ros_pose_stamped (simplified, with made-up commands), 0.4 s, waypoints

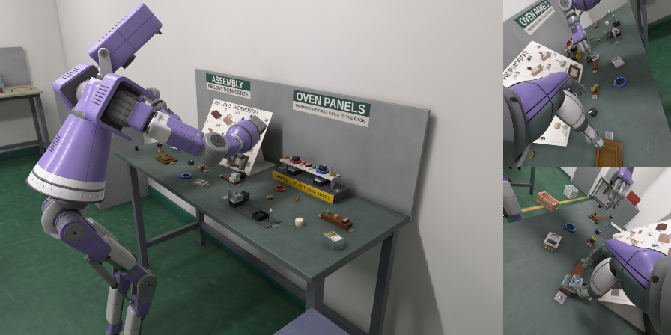R 535 -156 882, 0 0 -100, -13 99 0, 38, tips 15 20 125, 24 73 126, 6 73 126, -10 41 66. L 430 205 953, 0 0 -100, -50 86 0, 96, tips 15 12 123, 21 -106 124, 4 -106 125, -13 -107 122. Base. Camera -411 -1382 1493, 60 71 -37, 76 -65 0
right_pose: {position: {x: 0.5349, y: -0.1557, z: 0.8817}, orientation: {x: -0.067, y: 0.998, z: 0.001, w: 0.000}}
right_gripper: {position: 0.0379}
right_thumb: {thumb_x: 0.0153, thumb_y: 0.0202, thumb_z: 0.1247}
right_index: {index_x: 0.0238, index_y: 0.0731, index_z: 0.1258}
right_middle: {middle_x: 0.0063, middle_y: 0.0730, middle_z: 0.1255}
right_ring: {ring_x: -0.0103, ring_y: 0.0406, ring_z: 0.0655}
left_pose: {position: {x: 0.4297, y: 0.2047, z: 0.9525}, orientation: {x: -0.261, y: 0.965, z: -0.001, w: 0.000}}
left_gripper: {position: 0.0960}
left_thumb: {thumb_x: 0.0151, thumb_y: 0.0120, thumb_z: 0.1231}
left_index: {index_x: 0.0211, index_y: -0.1057, index_z: 0.1242}
left_middle: {middle_x: 0.0040, middle_y: -0.1062, middle_z: 0.1253}
left_ring: {ring_x: -0.0125, ring_y: -0.1069, ring_z: 0.1216}
base: {forward: 0.0000, left: 0.0000, turn_left: 0.000}

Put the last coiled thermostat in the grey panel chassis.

right_pose: {position: {x: 0.5334, y: -0.1574, z: 0.8414}, orientation: {x: -0.067, y: 0.998, z: 0.001, w: 0.000}}
right_gripper: {position: 0.0384}
right_thumb: {thumb_x: 0.0154, thumb_y: 0.0200, thumb_z: 0.1247}
right_index: {index_x: 0.0238, index_y: 0.0738, index_z: 0.1258}
right_middle: {middle_x: 0.0063, middle_y: 0.0735, middle_z: 0.1255}
right_ring: {ring_x: -0.0103, ring_y: 0.0409, ring_z: 0.0654}
base: {forward: -0.0002, left: -0.0002, turn_left: 0.000}
